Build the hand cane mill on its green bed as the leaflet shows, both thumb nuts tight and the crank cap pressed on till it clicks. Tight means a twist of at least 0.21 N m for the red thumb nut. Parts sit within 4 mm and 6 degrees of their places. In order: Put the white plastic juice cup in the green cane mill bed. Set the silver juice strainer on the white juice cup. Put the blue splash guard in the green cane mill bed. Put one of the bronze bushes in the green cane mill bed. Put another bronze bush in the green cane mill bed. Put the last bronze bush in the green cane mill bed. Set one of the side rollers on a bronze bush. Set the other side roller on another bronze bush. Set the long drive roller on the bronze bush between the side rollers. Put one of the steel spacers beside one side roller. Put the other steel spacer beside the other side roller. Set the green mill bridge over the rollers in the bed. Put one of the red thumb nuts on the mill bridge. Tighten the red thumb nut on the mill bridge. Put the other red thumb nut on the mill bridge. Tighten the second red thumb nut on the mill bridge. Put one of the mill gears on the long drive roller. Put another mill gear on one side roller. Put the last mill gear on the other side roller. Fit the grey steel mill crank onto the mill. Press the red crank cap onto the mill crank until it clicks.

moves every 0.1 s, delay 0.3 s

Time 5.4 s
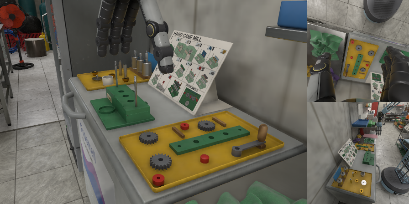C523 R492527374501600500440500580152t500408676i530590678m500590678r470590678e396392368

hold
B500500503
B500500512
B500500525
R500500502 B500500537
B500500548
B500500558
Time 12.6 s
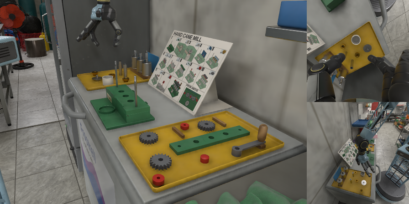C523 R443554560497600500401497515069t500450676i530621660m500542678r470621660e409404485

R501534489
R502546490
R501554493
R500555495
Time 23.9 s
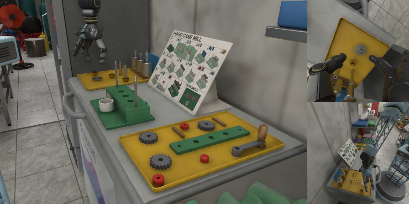C523 R426577570500600500421500561066t500454675i530624657m500543678r470625657e404414507

R500506499
hold
hold
hold
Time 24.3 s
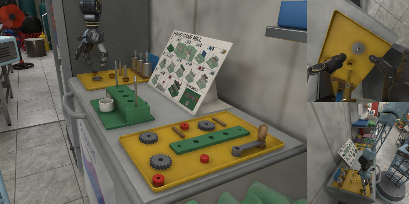C523 R426582572500600500421500561066t500454675i530624657m500543678r470625657e406417510

R499504500t500503500m500497500
R499509501t500506500m500494500
R499513501t500509500m500491500
R500513501t500511500m500489500
R500512501t500512500m500489500
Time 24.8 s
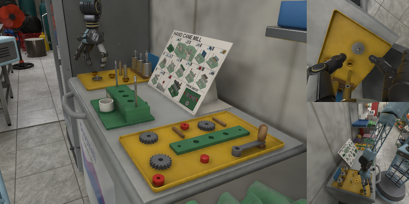C523 R426583572500600501421500561064t500455675i530624657m500542678r470625657e406419511

R500512501t500512500m500489500
R500512500t500511500m500489500
R500512500t500501500m500497500r500499501
R500512500t500506498i500496504m500491497r500495504
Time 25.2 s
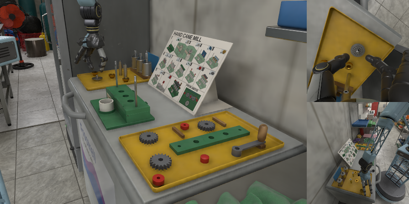C523 R426589572500600500421500561039t500467676i530624657m500530678r470625657e407422514

R499512500t500502500i500501500m500498500r500499500
R499511500t500504501r500501499
R500511500t500499501m500501501
R500507500t500505499i500499501m500491498r500498502
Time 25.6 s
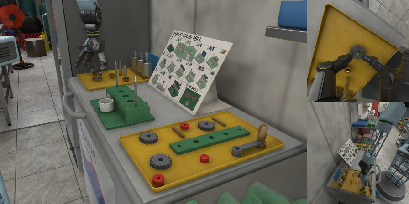C523 R426594572500600500421500561022t500474675i530623658m500520677r470622659e408425517

Rt500501500i500501499m500500501r500501500
Rt500503499i500500499m500497499r500500501
Rt500500501i500501499m500504501r500502499
Ri500503497
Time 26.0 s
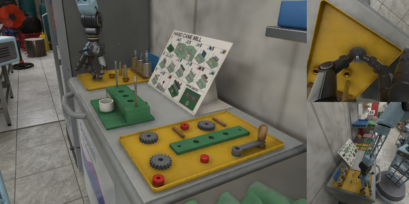C523 R426598572500600500421500561019t500476675i530624658m500519677r470624658e409427518

Rt500499501i500503497
Ri500504496
hold
Rt500501500i500504497m500499500
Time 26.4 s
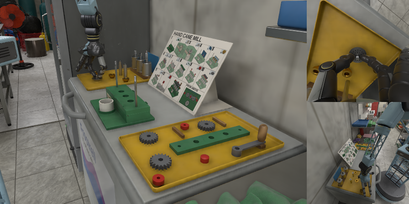C523 R425598572500600501421500561019t500478676i530622660m500520678r470624657e409427518

Rt500505500m500496500
R500500500499499500500
R500500500499500500500t500505500m500496500
Rt500505500m500496500
Rt500505500m500496500
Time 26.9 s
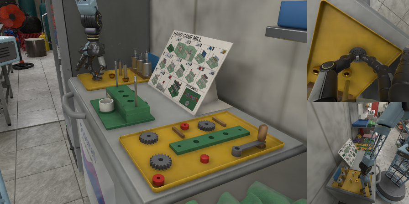C523 R425598572500600500421500561015t500480676i530624658m500518678r470625657e409427518

Rt500502499m500496498
R500501500t500506497i500495504m500488495r500495504
Rt500511495i500493506m500480491r500493506
Rt500513494i500492506m500479490r500493506
Rt500513494i500492506r500492506
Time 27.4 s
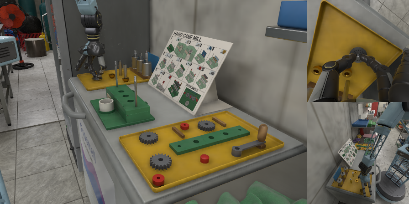C523 R425598572500600500421500561008t500484676i530623658m500515678r470623658e408427519

R500498500i500492506r500492506
R500490500i500492505r500492506
R500480499i500492505r500492505
R502472494i500492505r500492505
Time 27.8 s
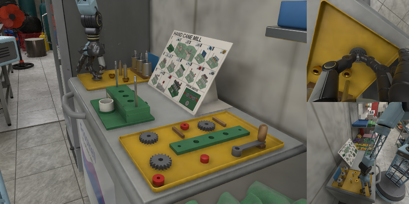C523 R425598572500600500421500561006t500484675i530613666m500514677r470614666e408427519

R504469486500501500500i500492505r500493504
R510472468500503500500i500492505r500493504
R515477452500504500500i500493503
R518484442500504501500
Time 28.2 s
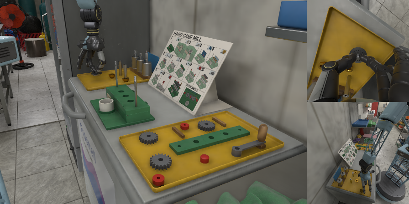C523 R426587570500600500421500561006t500485675i530603672m500514677r470604672e407420512

R519489439500505501500
R519493437499505500500i500498501r500498501
R519495438499505500500
R518496438500505500500
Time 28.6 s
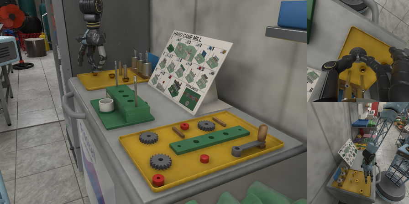C523 R433580547500600501425500566006t500485675i530596675m500514677r470600675e409410496

R519497437500505500500
R519497437499505500500
R518498438499505501500
R519498438499505500500
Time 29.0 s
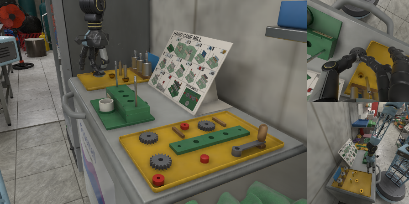C523 R441578521501600501430500571006t500485675i530595676m500514677r470598675e412404480

R519499437499505500500
R519500438500505500500
R518502441500505500500
R516505449499504500500
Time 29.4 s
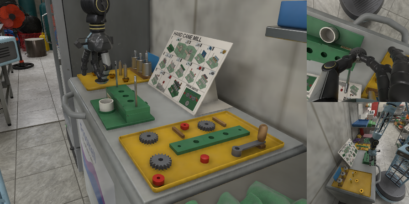C523 R449577494500600500435500576006t500485675i530595676m500514677r470598675e416401465

R511509462499503500500
R506514479499502500500
R503516492
R500511499
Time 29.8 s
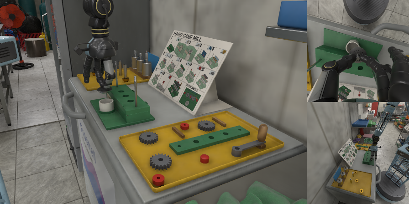C523 R455579472500600501440499580006t500485675i530595676m500514677r470598675e421402451

hold
hold
hold
hold
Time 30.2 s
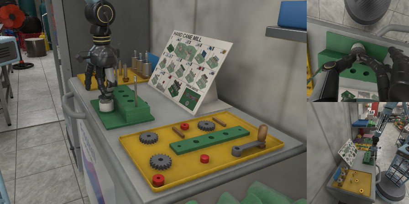C523 R456584470500600500440500580006t500485675i530595676m500514677r470598675e425405452

hold
hold
R500501501
R500503502
R499504501
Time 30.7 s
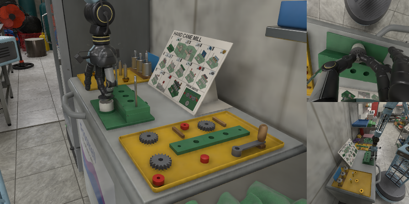C523 R456584470500600500440500580006t500485675i530595676m500514677r470598675e425405453

R500504500
R500505500
R500505500
R500505500
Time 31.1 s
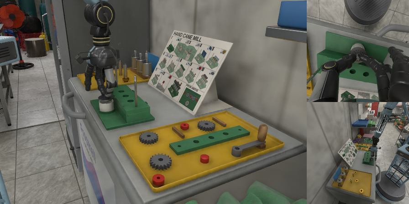C523 R456585471500600500440500580006t500485675i530595676m500514677r470598675e426405453

R500504500
R500503500
hold
hold
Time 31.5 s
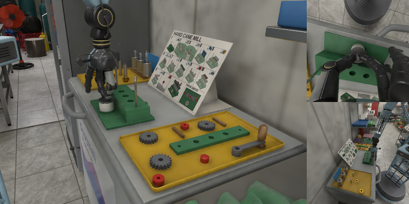C523 R456587471500600500440500580006t500485675i530595676m500514677r470598675e428407455

hold
Rt500507498m500489496
Rt500501500m500499500
Rt500499500m500501500
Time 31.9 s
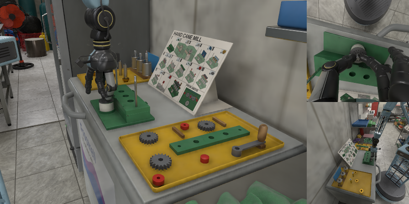C523 R456588471500600500440500580006t500485675i530595676m500514677r470598675e428408455

hold
Rt500499499m500500499
Rt500499499m500501499
R500498500t500495500i500502499m500504500r500502499
R500496500t500493500i500515492m500506500r500514492
R500493500t500495501i500520489m500504501r500516490
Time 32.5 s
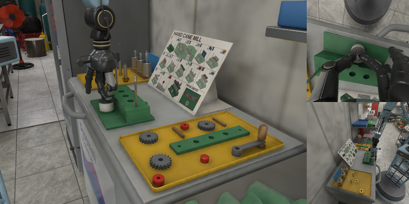C523 R456588471500600500440500580011t500482675i530595676m500516677r470598675e428408455

R499492500i500520488r500514490
R500490500i500515489r500512491
R500490500i500510492r500511491
R500493500
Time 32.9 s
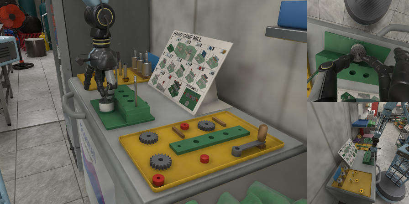C523 R456586471500600500440500580021t500477675i530611668m500521678r470611668e427406454

Ri500505496r500504496
hold
hold
Rt500496501i500499500m500504501r500499501
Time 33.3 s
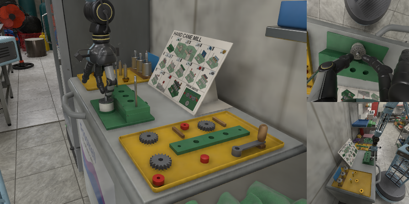C523 R456583471500600500440500580022t500476676i530623658m500521678r470623658e424404452

Rt500480506i500492506m500520505r500491507
Rt500461507i500483512m500544505r500479515
Rt500445501i500477513m500551500r500472517
Rt500451496i500485508m500547495r500476514
Rm500529494
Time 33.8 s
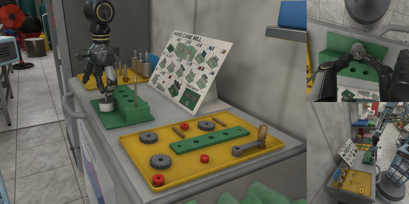C523 R456583471500600500440500580045t500466680i530614666m500534682r470619662e424404452

Rt500481494i500494502
hold
Rt500495498r500499500
R500493500t500502499i500495500m500497500r500496500
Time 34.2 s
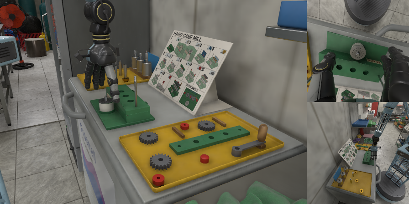C523 R456583471500600500440500580151t500413679i530595677m500588679r470592678e424404452

R500481501500501500500t500507500i500493500m500493500r500493500
R500467505500502500500t500510500i500491500m500491500r500491500e470480491
R501454511500505500500t500510499i500491500m500490500r500490500e460475491
R503450521501509500500t500509499i500490500m500490500r500490500e458476495
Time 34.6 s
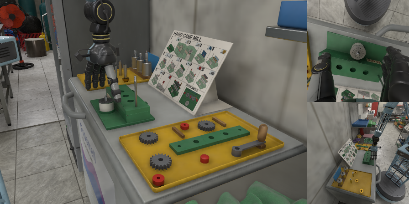C523 R456581471500600500441500580152t500410677i530587678m500587678r470588679e421402451

R505454532501513501500t500507499i500490499m500490499r500490499e464482502
R507464542501517501500t500506499i500490499m500490499r500490499
R508475549501520501500t500506500i500490500m500490500r500490500
R509485553501522501500t500507500i500490500m500490500r500490500
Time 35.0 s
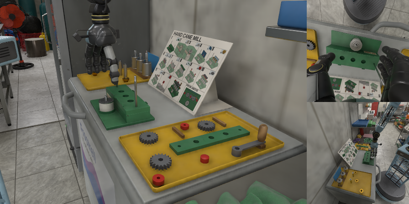C523 R456562477501600501449500586129t500422676i530575679m500574679r470574679e404392449

R509493554501523501500t500508500i500489500m500489500r500489500
R510498554501522501500t500509500i500489500m500489500r500489500
R511499554502522500500t500510500i500489500m500489500r500489500
R513499554502521500500t500510500i500488500m500489500r500489500
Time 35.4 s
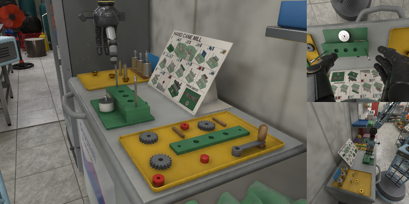C523 R460552497500600502477498597109t500429676i530562678m500561678r470561678e402392458

R515499554501521500500t500510500i500488500m500488500r500489500
R517500554501521499500t500510500i500488500m500488500r500489500
R518500553502520499500t500510500i500489500m500488500r500488500
R519499553502519499500t500510500i500489500m500489500r500488500
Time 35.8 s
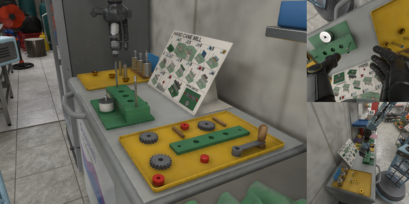C523 R465552520500600503509497600085t500440676i530548678m500547678r470548678e406397471

R521499552501519499500t500510500i500489500m500489500r500488500
R522500553501519499500t500511500i500488500m500489500r500489500
R524500553502519498500t500512500i500494500m500495500r500495500
R525499552502518498500t500512500i500495500m500495500r500495500
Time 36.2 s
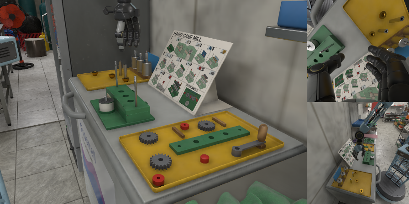C523 R473551543501600504538495592059t500451676i530534678m500533678r470534678e410405485

R525499552501518499500t500512500i500496500m500496500r500496500
R526501552501518499500t500512500i500497500m500497500
R527503552501517498500t500503499
R526506551501517498500t500506498i500496499m500496499r500496499
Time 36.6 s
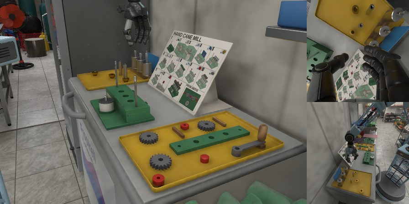C523 R484551565503600505562494578038t500464676i530525678m500525678r470525678e413415500

R525510551501518498500t500503500i500499500m500499500r500499500
R523516545501516498500t500503500i500499500m500499500r500499500
R518522536501512498500t500507498i500497499m500497499r500497499
R512526522501507499500t500502500i500501500m500501500r500501500
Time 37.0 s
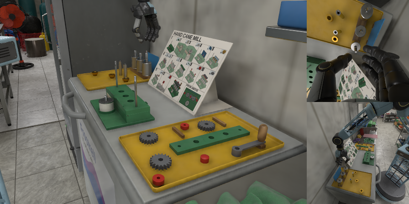C523 R495553587505600504580493560026t500472675i530521678m500521678r470521678e417432516

R506526509501503499500
R502520501
hold
hold
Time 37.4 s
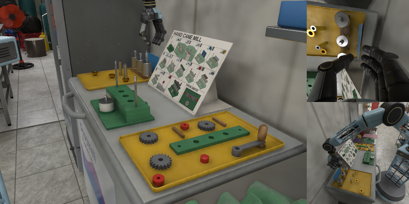C523 R501562600507600503588493546021t500476675i530521677m500521677r470521678e421447525

hold
hold
hold
R504508498501502500500
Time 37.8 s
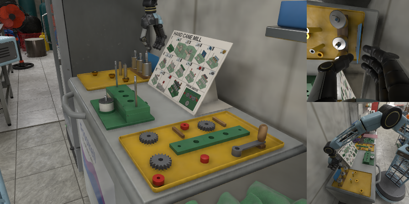C523 R501566600508600503588492546023t500475676i530522678m500522678r470522678e421447525

R508515497501504500500
R507520497
R503519500
R499518500
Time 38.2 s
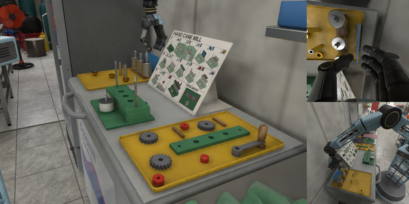C523 R503569599508600504589491544023t500475676i530522678m500522678r470522678e422449525

R499515500
R500514500
R500512500
R500507500
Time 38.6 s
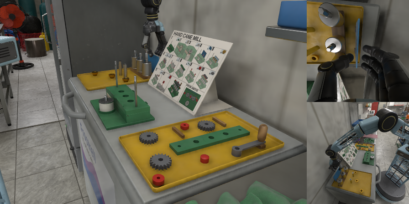C523 R504576599508600504590491543023t500475676i530522678m500522678r470522678e424453527

hold
hold
hold
hold
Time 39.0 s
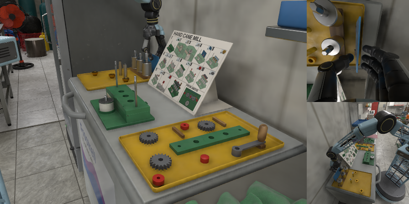C523 R504580599508600504590491543023t500475676i530522678m500522678r470522678e425455527

Rt500503500i500497500m500497500r500497500
Rt500504500i500496500m500496500r500496500
Rt500504500i500496500m500496500r500496500
Rt500504500i500496500m500496500r500496500
Rt500504500i500496500m500496500r500496500
Rt500504500i500496500m500496500r500495500
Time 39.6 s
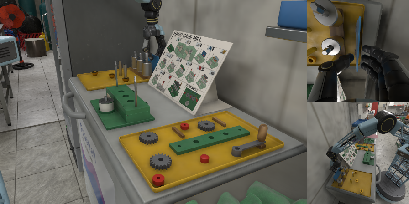C523 R504579599508600504590491543018t500478676i530519678m500519678r470519678e425455527

Rt500504500i500496500m500496500r500495500
Rt500504500i500496500m500496500r500495500
Rt500504500i500496500m500496500r500495500
Rt500504500i500496500m500496500r500495500
